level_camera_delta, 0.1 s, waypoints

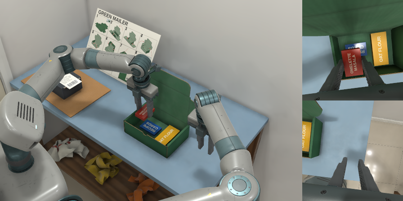R 205 1072 913, 9 99 10, 78 -1 -63, 32. L -26 1118 1156, 6 100 8, 78 0 -63, 49. Base. Camera 1237, 0 67 74, 100 0 0

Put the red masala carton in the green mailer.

R500500499501500500500 L587508443495500504498 B500500499
